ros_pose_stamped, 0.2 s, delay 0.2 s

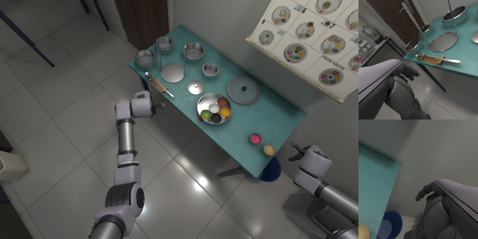R 196 -582 886, 0 0 -100, 18 -98 0, 47, tips 15 4 125, 24 89 126, 5 44 74, -11 40 66, -27 38 60. L 620 32 891, 0 0 -100, -100 -1 0, 96, tips 15 12 123, 26 -105 124, 5 -106 125, -16 -106 122, -40 -102 103. Base. Camera 213 -16 1674, 35 -10 -93, -26 -97 0
right_pose: {position: {x: 0.1958, y: -0.5822, z: 0.8861}, orientation: {x: -0.996, y: -0.089, z: -0.001, w: 0.001}}
right_gripper: {position: 0.0473}
right_thumb: {thumb_x: 0.0151, thumb_y: 0.0040, thumb_z: 0.1245}
right_index: {index_x: 0.0243, index_y: 0.0888, index_z: 0.1259}
right_middle: {middle_x: 0.0050, middle_y: 0.0438, middle_z: 0.0741}
right_ring: {ring_x: -0.0113, ring_y: 0.0400, ring_z: 0.0657}
right_little: {little_x: -0.0270, little_y: 0.0375, little_z: 0.0595}
left_pose: {position: {x: 0.6197, y: 0.0320, z: 0.8915}, orientation: {x: -0.709, y: 0.705, z: 0.001, w: 0.001}}
left_gripper: {position: 0.0960}
left_thumb: {thumb_x: 0.0150, thumb_y: 0.0120, thumb_z: 0.1231}
left_index: {index_x: 0.0259, index_y: -0.1054, index_z: 0.1244}
left_middle: {middle_x: 0.0050, middle_y: -0.1062, middle_z: 0.1253}
left_ring: {ring_x: -0.0161, ring_y: -0.1063, ring_z: 0.1217}
left_little: {little_x: -0.0397, little_y: -0.1020, little_z: 0.1032}
base: {forward: 0.0000, left: 0.0000, turn_left: 0.000}

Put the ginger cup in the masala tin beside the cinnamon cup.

right_pose: {position: {x: 0.1978, y: -0.5785, z: 0.8849}, orientation: {x: -0.996, y: -0.089, z: -0.002, w: 0.002}}
right_gripper: {position: 0.0477}
right_thumb: {thumb_x: 0.0148, thumb_y: 0.0046, thumb_z: 0.1245}
right_index: {index_x: 0.0244, index_y: 0.0884, index_z: 0.1259}
right_middle: {middle_x: 0.0050, middle_y: 0.0439, middle_z: 0.0736}
right_ring: {ring_x: -0.0115, ring_y: 0.0401, ring_z: 0.0654}
right_little: {little_x: -0.0273, little_y: 0.0373, little_z: 0.0589}
left_pose: {position: {x: 0.6217, y: 0.0360, z: 0.8925}, orientation: {x: -0.709, y: 0.705, z: 0.002, w: 0.002}}
base: {forward: 0.0415, left: 0.0673, turn_left: 0.000}
